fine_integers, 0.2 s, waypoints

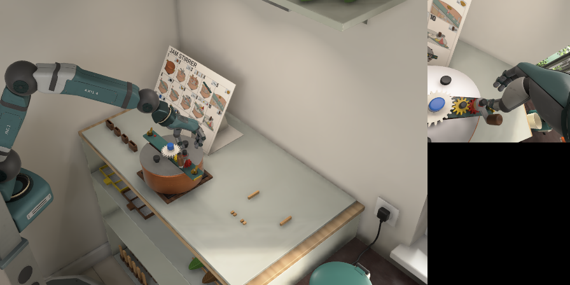R 418 -487 224, 1 -2 -100, 57 -82 2, 32, tips 15 24 125, 24 70 125, 7 70 126. Base. Camera -647 -1158 1270, 68 37 -64, 45 -89 -4
41800,-48717,22359,29759,9385,78,3157,1539,2351,12461,2379,6991,12532,652,7025,12553,0,0,0

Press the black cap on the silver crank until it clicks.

42048,-49509,22459,29756,9338,35,3142,1528,2314,12455,2360,7026,12523,649,7100,12481,-64,0,8
